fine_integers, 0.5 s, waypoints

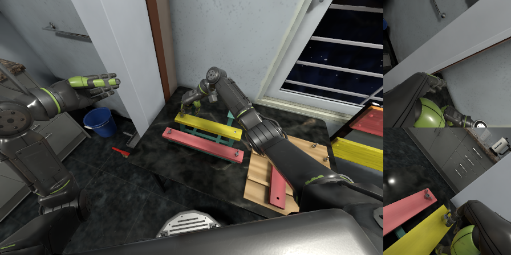R 590 -74 146, 1 0 -100, 15 99 0, 22, tips 15 22 125, 14 75 126, 7 43 74, -10 40 66, -21 39 59. L 476 156 432, 36 -93 -11, -84 -37 40, 96, tips 15 12 123, 21 -106 124, 4 -106 125, -13 -107 122, -28 -104 102. Base. Head -8 52. Camera 99 -9 665, 61 -9 -79, -14 -99 0
59018,-7369,14603,2364,31231,-32,2224,1495,2190,12465,1365,7493,12557,661,4334,7431,-961,4027,6599,-2097,3918,5947,47627,15581,43222,16734,-6962,11250,9600,1503,1198,12309,2111,-10564,12424,399,-10618,12530,-1256,-10691,12154,-2815,-10436,10223,0,0,0,-1413,9078

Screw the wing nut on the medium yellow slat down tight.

56779,-5035,14474,2327,31262,-25,1848,1502,2267,12461,1469,6716,12455,656,4335,7442,-963,4025,6606,-2071,3922,5956,47518,15458,43281,16736,-6977,11263,9600,1502,1195,12310,2112,-10562,12425,399,-10616,12531,-1257,-10692,12153,-2816,-10435,10223,9,-7,-2,-1409,9074
